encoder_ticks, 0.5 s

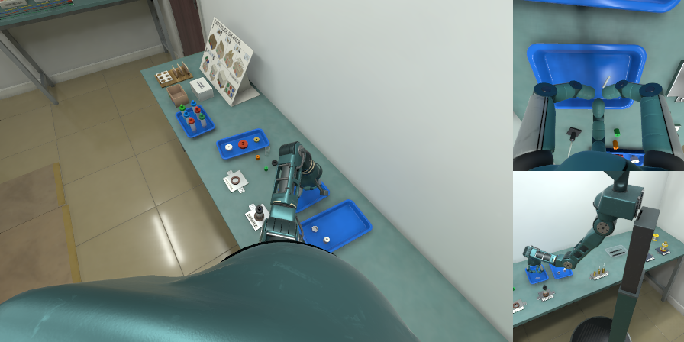R joints -8 27 71 -39 -89 -104, 547 -2 49, 0 0 -100, -34 94 1, 13, tips 0 -15 136, 13 7 136, -13 7 137. Torso joints 735. Base. Camera 96 24 816, 51 19 -84, 34 -94 0
1956,2351,2859,1608,1039,861,13,0,-15,136,13,7,136,-13,7,137,735,0,0,2048

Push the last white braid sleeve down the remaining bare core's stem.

1937,2289,2869,1629,1177,772,13,0,-15,137,13,7,137,-13,7,136,735,0,0,2048
